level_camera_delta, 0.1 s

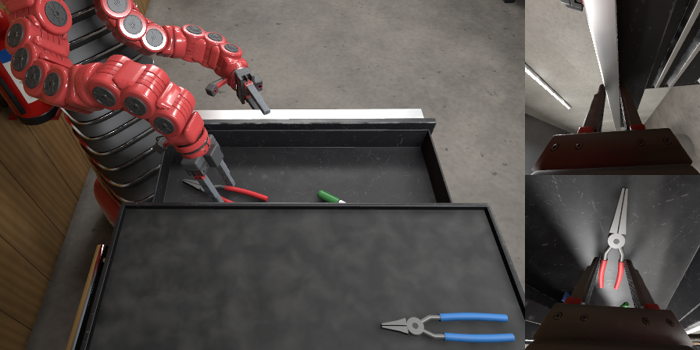R -104 731 517, 32 94 -12, 34 0 94, 47. L -12 681 705, 43 0 -90, 0 100 0, 24. Camera 745, -2 79 61, 100 3 0

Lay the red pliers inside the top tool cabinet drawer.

R500501500500500500514 L503498501501499500476
